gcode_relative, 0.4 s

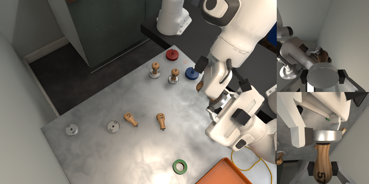R 483 86 282, 49 0 -87, 80 40 45, 33. L 470 144 254, 20 -88 44, 94 4 -34, 57. Camera 823 163 796, -33 -34 -88, -71 70 0

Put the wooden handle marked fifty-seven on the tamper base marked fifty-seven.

T1 G91 G1 X1.3 Y-3.8 Z2.4 A0.0 B0.0 C0.0 S0.0
T2 G91 G1 X0.6 Y0.5 Z0.2 A1.9 B-42.8 C21.0 S46.6
